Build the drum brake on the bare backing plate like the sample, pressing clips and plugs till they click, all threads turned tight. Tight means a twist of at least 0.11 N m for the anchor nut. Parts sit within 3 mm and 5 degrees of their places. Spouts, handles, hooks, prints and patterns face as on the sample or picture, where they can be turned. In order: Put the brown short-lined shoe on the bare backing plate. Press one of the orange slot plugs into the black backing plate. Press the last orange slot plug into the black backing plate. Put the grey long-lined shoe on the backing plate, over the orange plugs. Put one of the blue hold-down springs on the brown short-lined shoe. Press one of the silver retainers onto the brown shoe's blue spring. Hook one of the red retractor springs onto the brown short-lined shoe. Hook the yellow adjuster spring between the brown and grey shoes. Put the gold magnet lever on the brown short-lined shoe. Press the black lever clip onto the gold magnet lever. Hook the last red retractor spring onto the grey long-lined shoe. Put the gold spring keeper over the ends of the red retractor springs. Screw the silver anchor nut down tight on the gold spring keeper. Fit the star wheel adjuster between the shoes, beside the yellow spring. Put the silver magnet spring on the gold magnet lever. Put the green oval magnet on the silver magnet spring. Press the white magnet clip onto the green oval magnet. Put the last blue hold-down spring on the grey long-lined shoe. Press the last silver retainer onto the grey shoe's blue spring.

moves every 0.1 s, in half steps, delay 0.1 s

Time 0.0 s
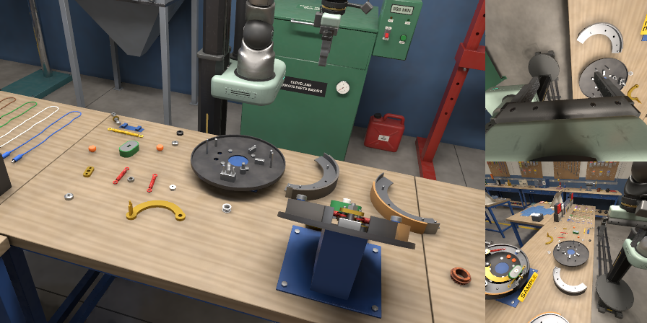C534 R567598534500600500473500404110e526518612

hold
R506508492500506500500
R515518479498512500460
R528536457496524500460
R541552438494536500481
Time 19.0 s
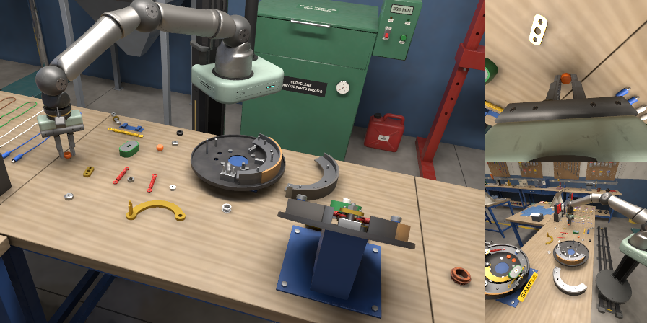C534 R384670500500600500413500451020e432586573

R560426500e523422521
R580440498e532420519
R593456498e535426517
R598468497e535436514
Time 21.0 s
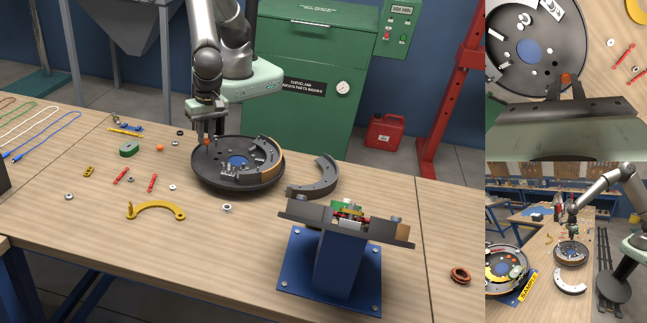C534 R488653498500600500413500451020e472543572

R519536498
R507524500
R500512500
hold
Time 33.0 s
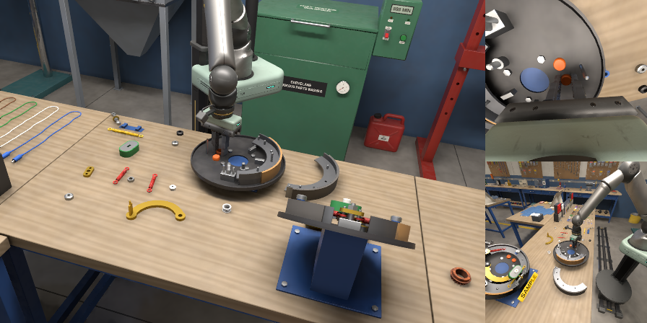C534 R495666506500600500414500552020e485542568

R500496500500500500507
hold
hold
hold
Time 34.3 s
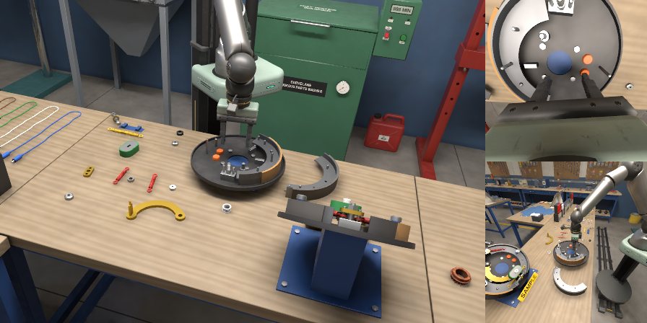C534 R508655503499600500400499505061e486540570

R562500484500432500500
R561502482502432499500
R561500482500432500500
R561500482500432500500e504528472
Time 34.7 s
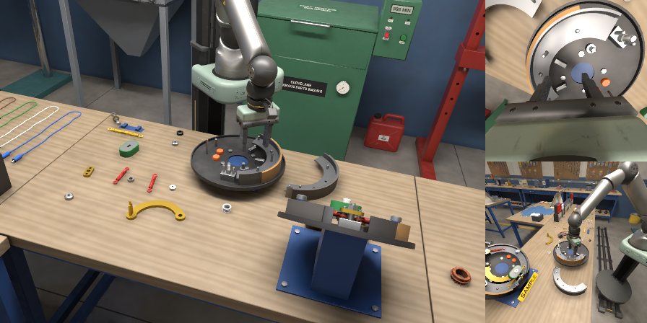C534 R522655499499600500412500453061e488545564

R561500482500432500500
R558502481500434500500
R561500482499434498500
R561500482499432498500
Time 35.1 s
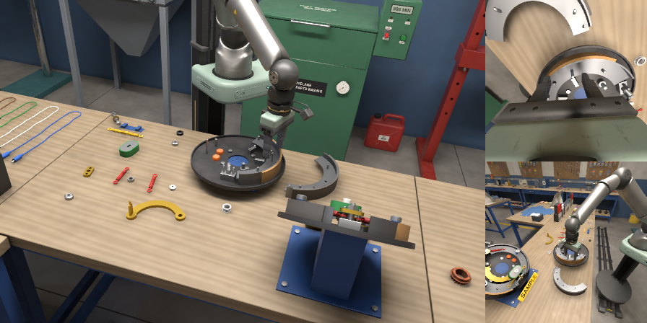C534 R536655495499600500447500415061e490551558

R560500483500432500500
R562500484500432500500
R561500482500432500500e521540472
R558502481500432500500e524542472
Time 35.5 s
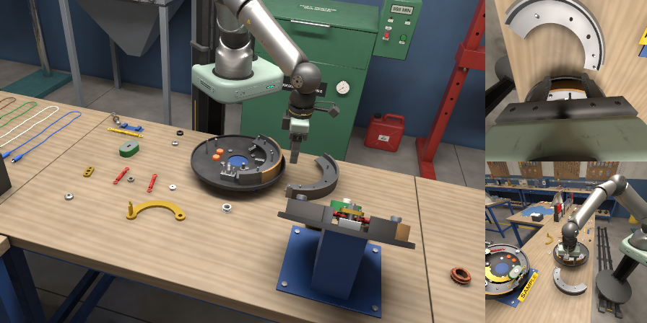C534 R550655491500600500498500400061e495558552

R560504480500434500500e529540476
R561504482500434500500e533540478
R560510483499434498500e536542478
R555518484499438498500e537544480
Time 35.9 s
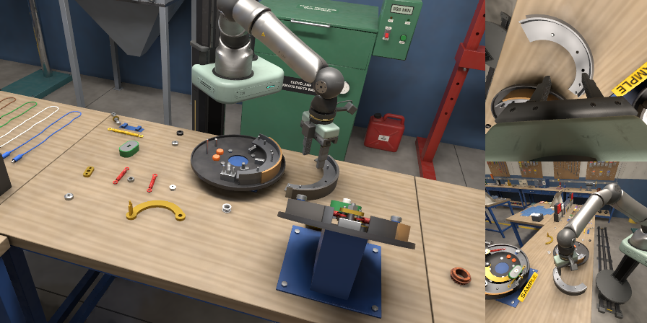C534 R563656487500600501548501412061e502568546

R545528487500448500500e534544482
R534536489498462501500e526540485
R519532496497478500500e516528488
R507522500e504514495
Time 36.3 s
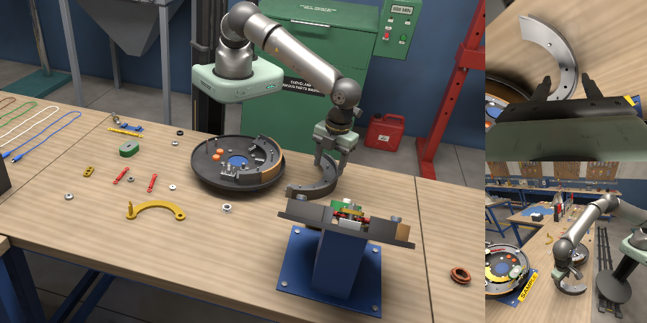C534 R573662484500600500578500438061e509578542

R502510499e502504499
R500504500500500500500
hold
hold
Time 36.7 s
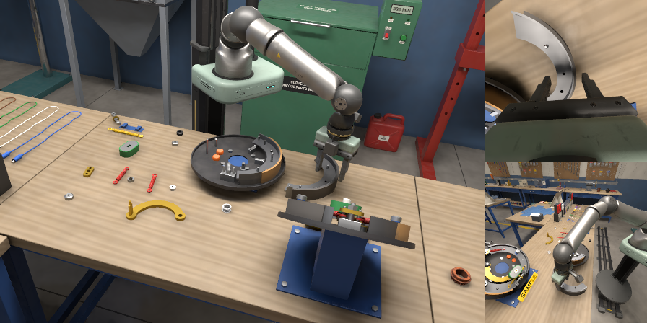C534 R574665483500600500581500441061e510580541

hold
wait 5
R500516497
R500532497502500499500
R502536499
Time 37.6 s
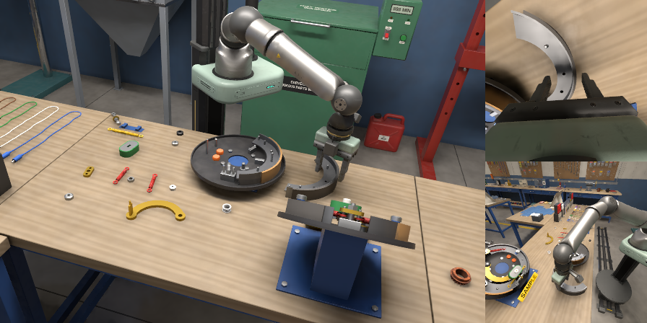C534 R574666483500600500581500441061e510580541

R500530500
R500524500
R500516500
R500506500
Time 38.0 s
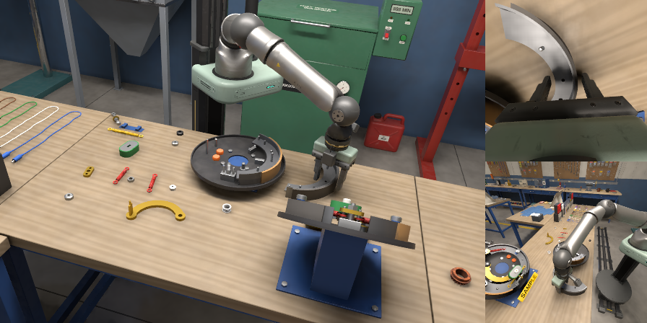C534 R574673483500600500581500441061e511584540

hold
R500500500500500500460
R500500500500500500460
R500500500500500500460
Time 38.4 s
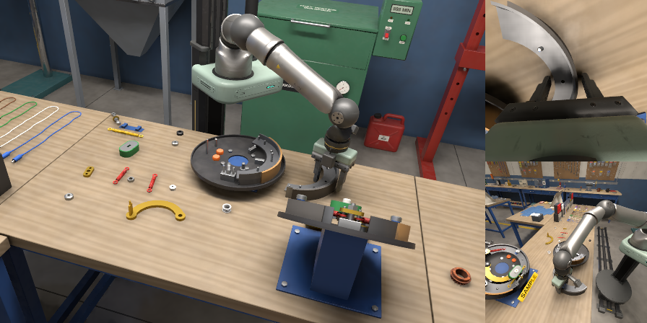C534 R574674483500600500581500441059e511585540

R500500500500500500490
R500500500500500500490
R500500500500500500490
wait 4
R500480500
R500458500
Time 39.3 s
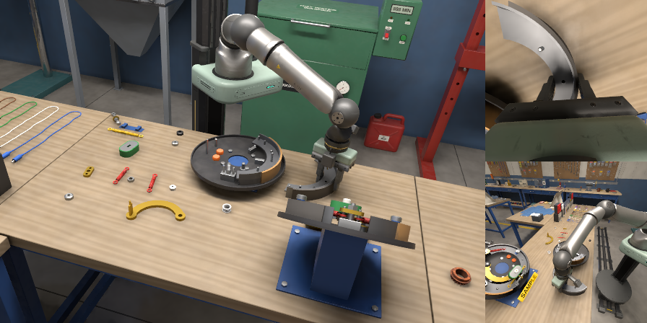C534 R574674483500600501581500441043e511585540

R500424500
R494398502500504500500
R472400506500524500500e471442521
R447418512500548500500e455440523
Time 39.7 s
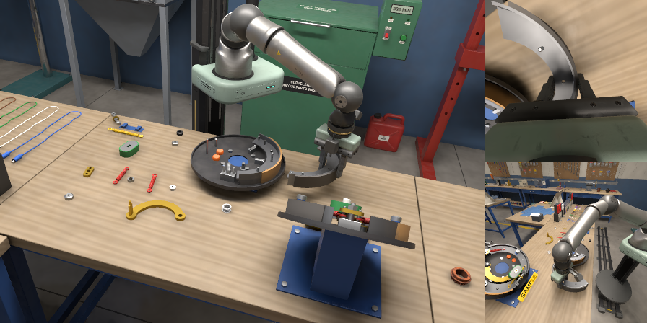C534 R574659483501600500580500440043e509576543

R430446517501562502500
R423468520501566502500
R420484520501568502500
R420488520501568502500
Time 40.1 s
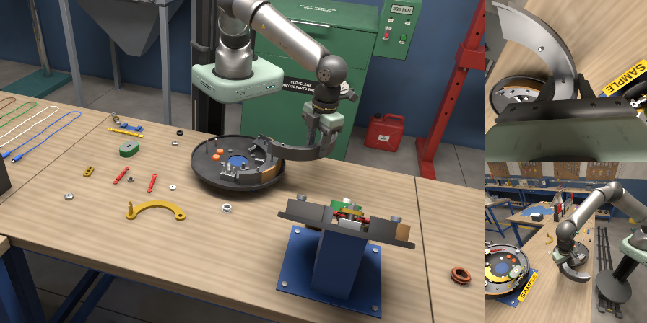C534 R560647487501600500546500411043e499563549

R423492520500568500500
R421494521500570500500e459464533
R420496520503568500500e464468532
R422496518503568500500e472466533
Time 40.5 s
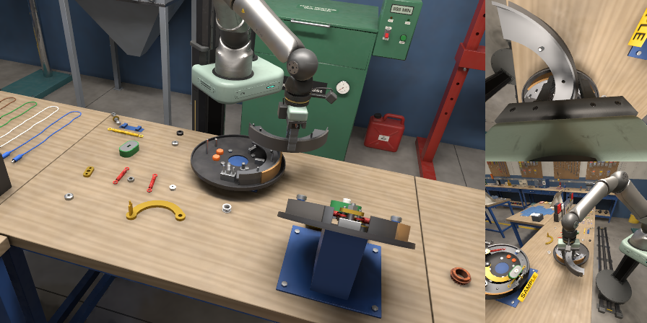C534 R542646491501600499493499400043e489553557

R424494519500568500500
R421496521500568500500
R421496521502568499500
R423496520503568500500
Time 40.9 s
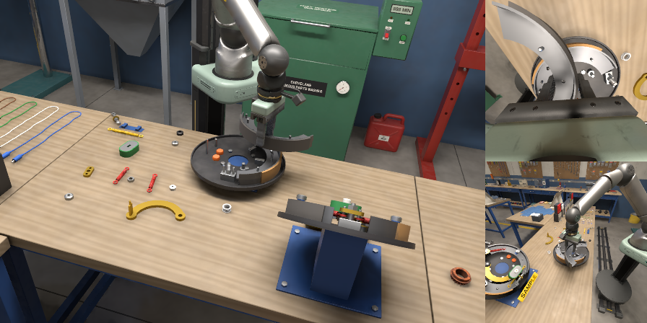C534 R525646495500600499443499418043e484545565

R423494520503568500500
R423494520500568500500e483480530
R422496518500568500500
R422496518502568499500
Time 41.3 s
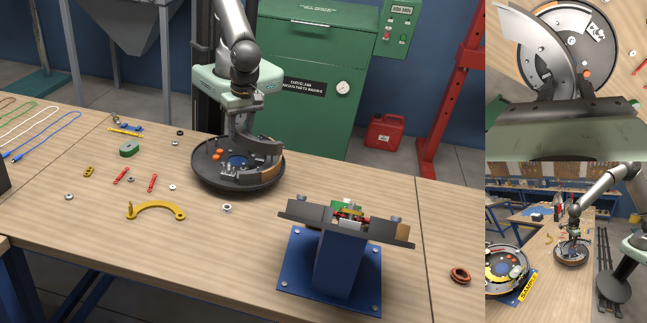C534 R507646500500600499409500460043e480540572

R424496519502566499500
R427498519500562500500
R444510515500550500500
R461522511500534500500
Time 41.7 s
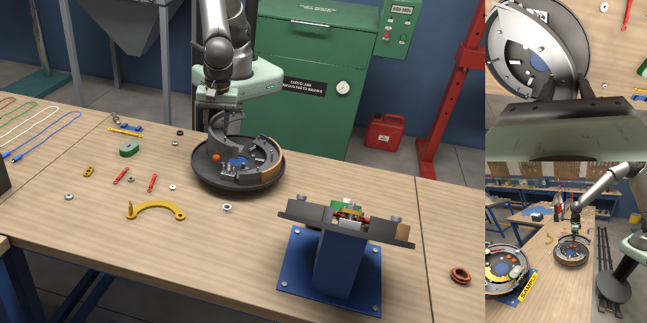C534 R490646504500600500401500511043e479536577

R481522504500516500500
R494516502
R500508500
hold
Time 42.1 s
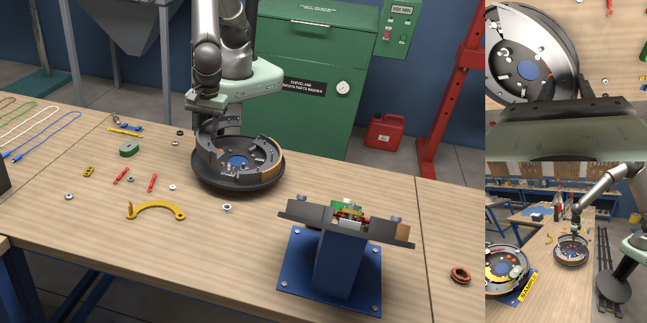C534 R485652505500600500404500527043e478537576

R500494500499502498500
hold
hold
hold
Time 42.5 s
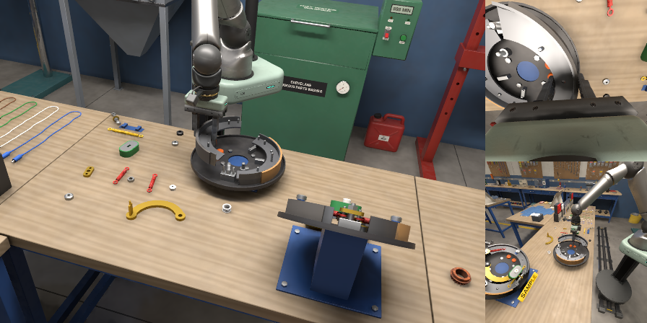C534 R485652505500600500404500528043e477537576

R501502502
R503506500
R502508499
R500508500
R501508502
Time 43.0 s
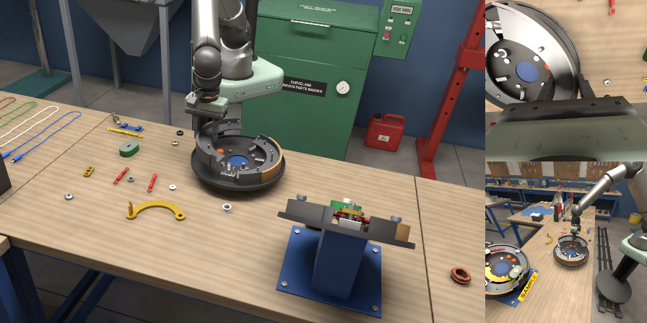C534 R485654505500600499404500528043e477538575

R501508502
R500512500
R500516500
R501518502
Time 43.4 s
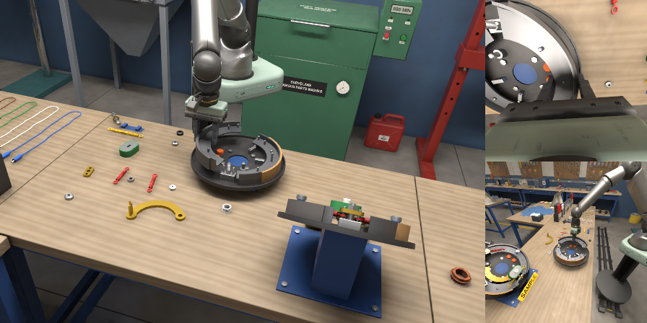C534 R485657505500600500404500528043e477540574

R500518500e492512489
R500518500e492512489
R500516500e496510491
R501508502e498506494
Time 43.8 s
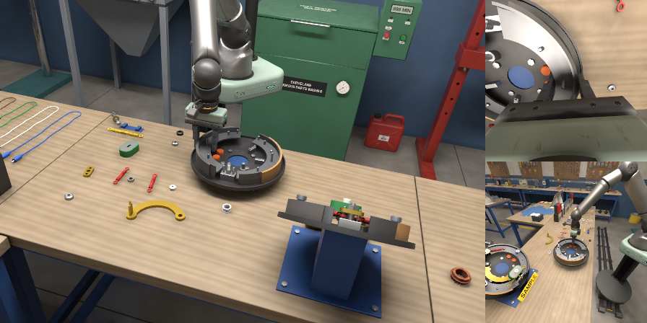C534 R485662505500600500404500527043e476542571

Re499502498
R500498500
hold
hold
R500502500500500500510
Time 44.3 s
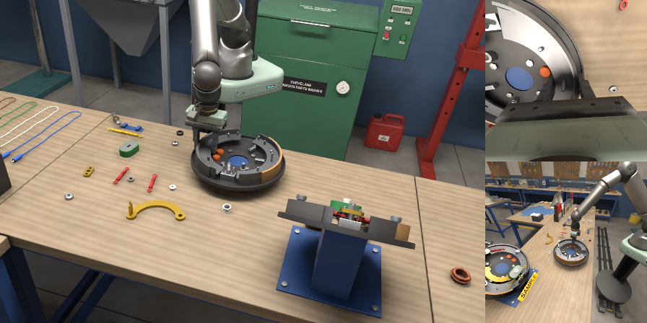C534 R485664505500600500404500528043e476543570

R500502500500500500505
hold
hold
hold
hold
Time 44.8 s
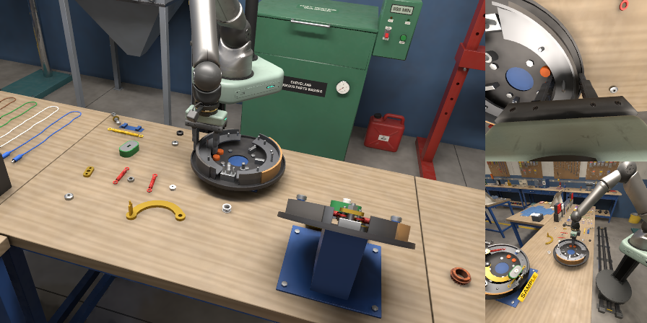C534 R485664505500600500404500528048e476543570

R498484501
R498466501500494500500
R496446508500476500500
R492436516500458500500
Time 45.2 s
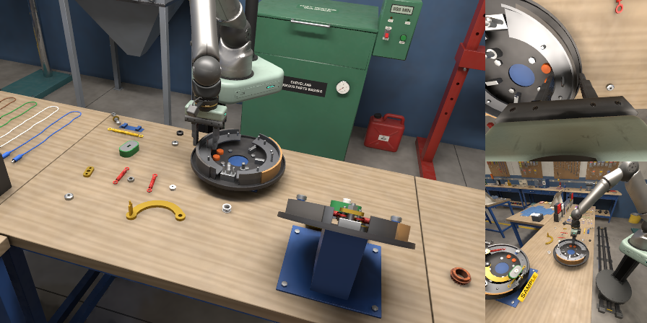C534 R485659505500600500403500523048e476541572

R489448523500444500500
R488470524500436500487
R488488524501434502500e472494526
R488496524501434502500
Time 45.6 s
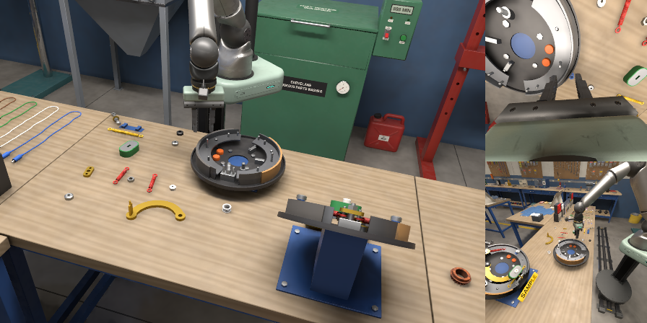C534 R482649510500600499402500479035e473535581

R486502525500436500500
R488508524500436500500
R488518524500436500500
R488530521502440499500
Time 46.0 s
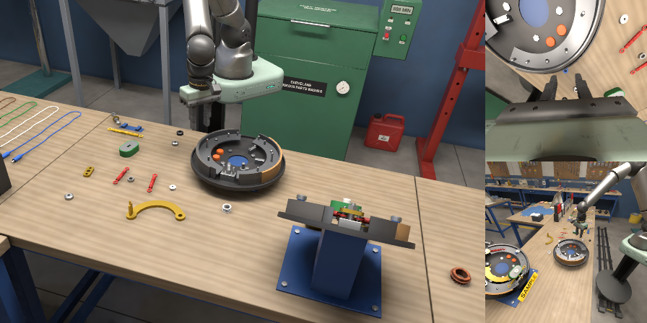C534 R479650516500600499425500434035e467535586

R492540519502454499500
R496546511500470500500
R499538506500486500500
R498524501500496500500e490514490
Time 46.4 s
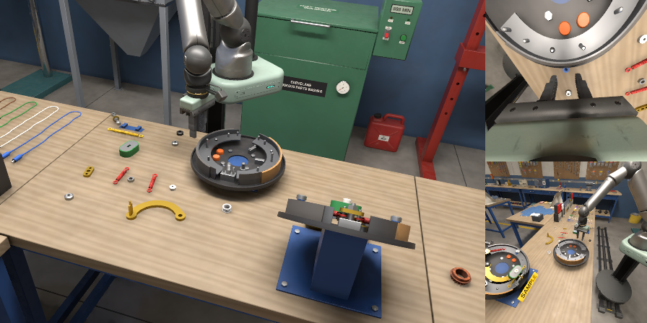C534 R478659519501600500448500414035e462539584

R498510501e492508496
R500502500
hold
hold
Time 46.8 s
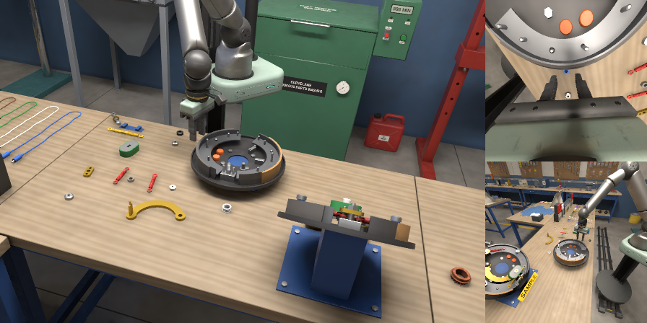C534 R478661519501600500449500414035e460540583

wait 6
R498526501
R498552501500500503500
R500560500
R501552502
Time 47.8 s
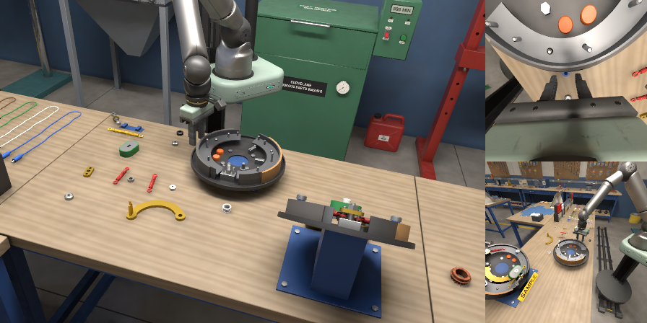C534 R477667519500600500449500414035e460543580

R498538501
R500524500
hold
R500502500
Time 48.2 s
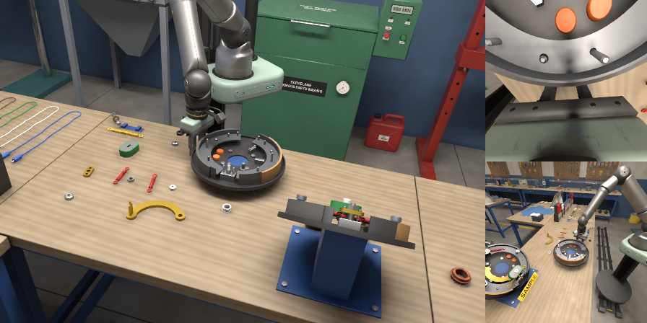C534 R477676519500600500449500414035e460547574

hold
R500500500500498500465
hold
hold
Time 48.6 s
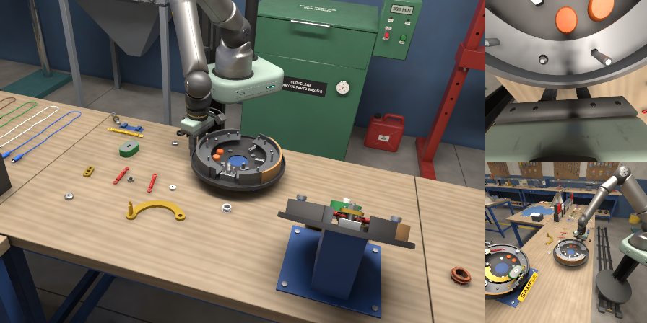C534 R477676519499600500450500414017e460547574

hold
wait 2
R500468500
R500434500
R501414502e503460550
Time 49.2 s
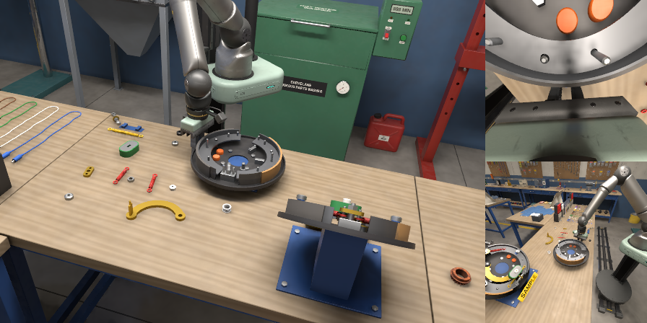C534 R477674519499600500450500414015e460546576

R508410497
R532422483
R561442467
R578468457
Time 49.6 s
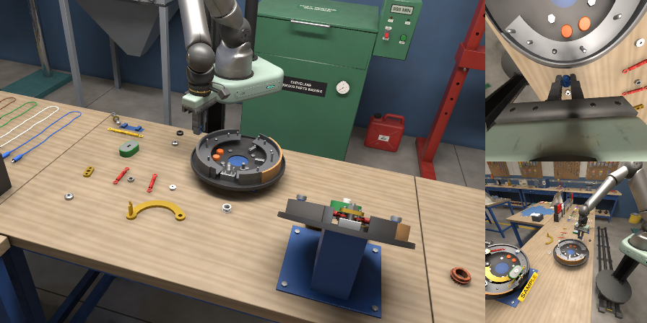C534 R481655518499600500450499414015e463537585

R588488457
R591498455500502500500
R590500453e532524449
R590500453
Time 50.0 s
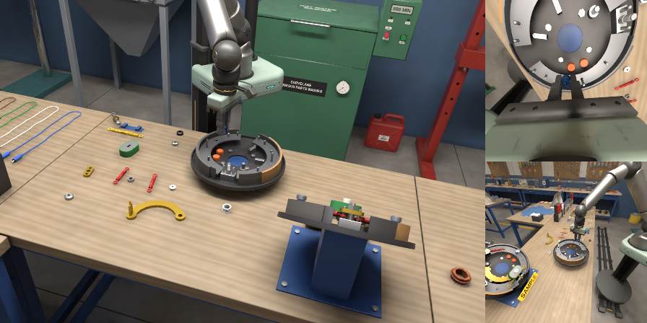C534 R500650508499600500449500414015e472539577

R590500453
R588500457
R580502460
R568500464499500498500
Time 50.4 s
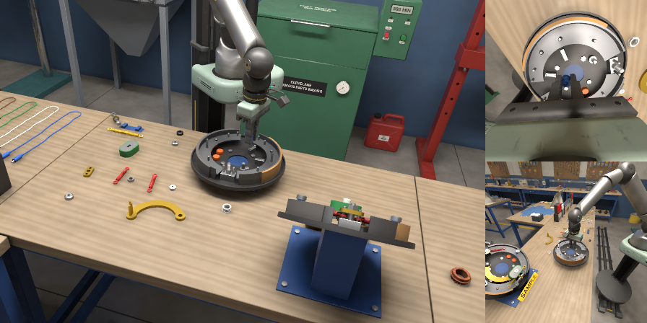C534 R520650498499600500449500414015e481545566

R554500472
R534500482
R520500490
R509500496
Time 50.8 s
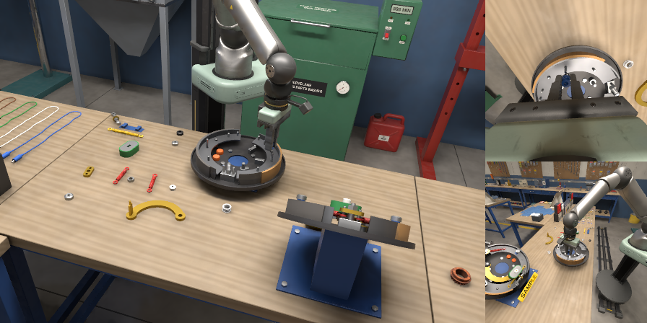C534 R532650492500600500449500414015e488550559

hold
hold
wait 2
R500504500
R500510500
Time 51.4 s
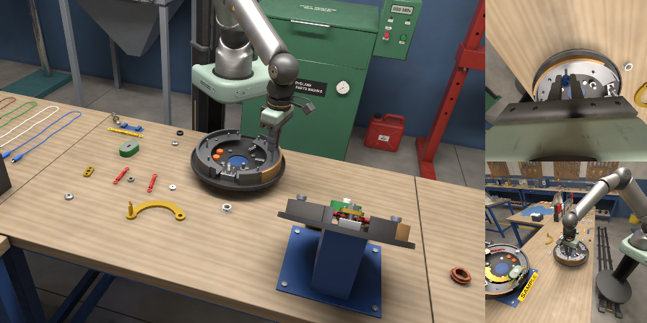C534 R533650491500600500449500414015e489550559

R500514500e495510494
R500512500
R500512500
R500512500
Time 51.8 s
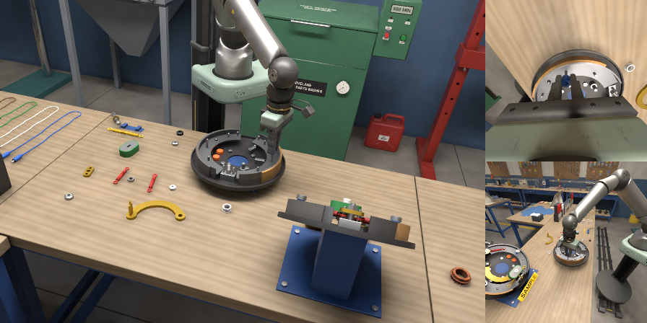C534 R533653491500600500449500414015e488552558

R500520500
R500526500
R500530500
R500528500
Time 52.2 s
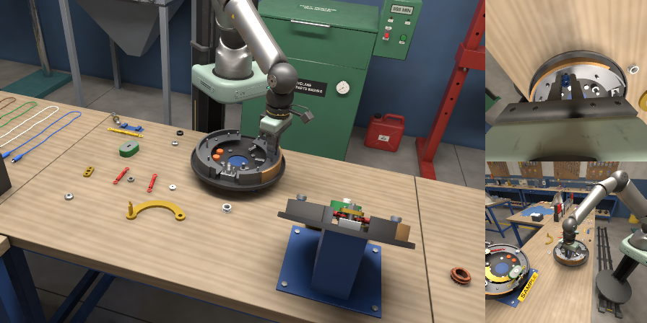C534 R533657491500600500449500414015e489554556

R500516500
R500504500
hold
hold
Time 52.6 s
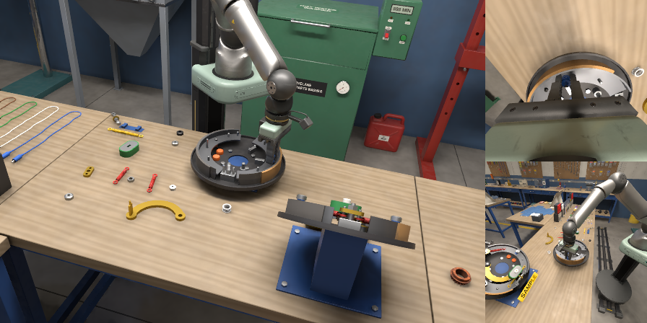C534 R533661491500600500449500414015e489555555

R500502500500500500510
R500502500500500500506
hold
hold
hold
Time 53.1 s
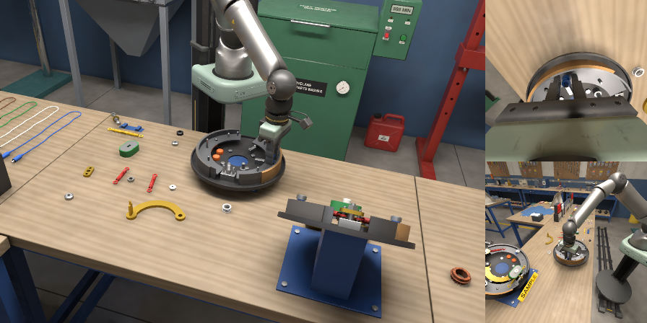C534 R533661491500600500449500414021e489555555

hold
R500478500
R497452502
R478436511500506500500
R455438523500514500518
